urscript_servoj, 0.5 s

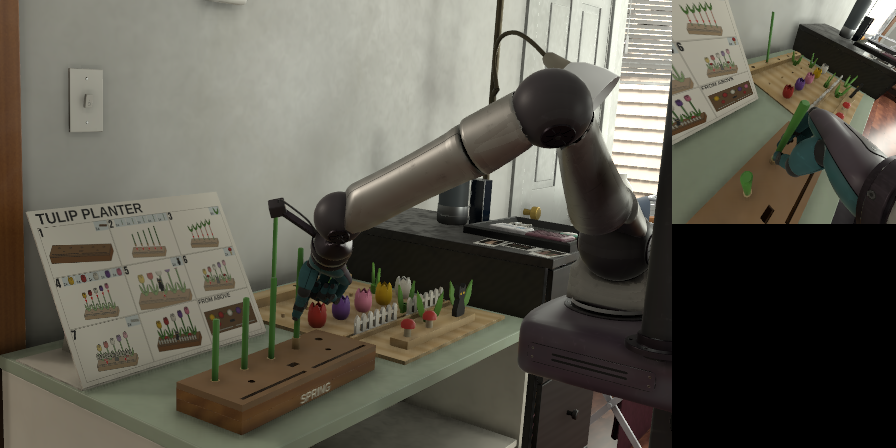R joints -88 53 -61 102 3 40 115, 498 243 113, 34 13 -93, 39 -92 1, 0, tips 16 36 124, 17 55 126, 7 45 63, -10 42 56, -22 41 51. Torso joints 613. Base. Camera -331 1245 495, 60 -78 -17, -79 -61 5
servoj([-1.5353, 0.9331, -1.0592, 1.7764, 0.0605, 0.6969, 2.0112])
rq_move(255)
set_thumb([0.016, 0.036, 0.124])
set_index([0.017, 0.055, 0.126])
set_middle([0.007, 0.045, 0.063])
set_ring([-0.010, 0.042, 0.056])
set_little([-0.022, 0.041, 0.051])
set_torso([0.613])
set_base([0.000, 0.000, 0.0000])

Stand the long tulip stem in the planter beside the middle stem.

servoj([-1.5277, 0.9567, -1.0428, 1.7770, 0.0722, 0.6785, 2.0216])
set_thumb([0.018, 0.050, 0.119])
set_index([0.018, 0.041, 0.120])
set_ring([-0.010, 0.042, 0.057])
set_little([-0.021, 0.041, 0.051])
